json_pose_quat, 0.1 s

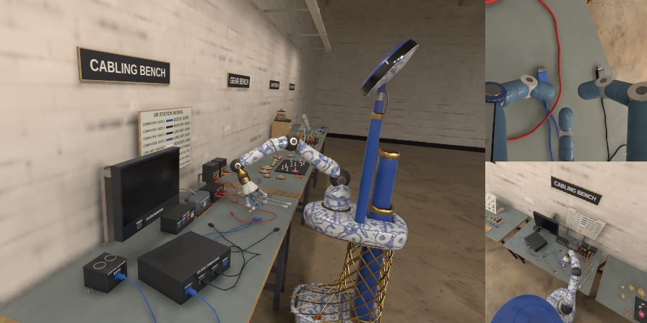R 450 226 83, -55 -2 -84, -45 85 27, 30, tips 0 -22 132, 20 12 133, -20 11 132. Base. Camera 98 1671 702, 30 -92 -24, -95 -32 6
{"arm": {"position": [0.450, 0.226, 0.083], "rotation": [0.278, 0.264, -0.921, -0.066], "gripper": 0.030, "thumb": [0.000, -0.022, 0.132], "index": [0.020, 0.012, 0.133], "middle": [-0.020, 0.011, 0.132]}, "base": [0.000, 0.000, 0.000]}

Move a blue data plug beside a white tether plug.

{"arm": {"position": [0.449, 0.220, 0.084], "rotation": [0.269, 0.189, -0.940, -0.092]}}
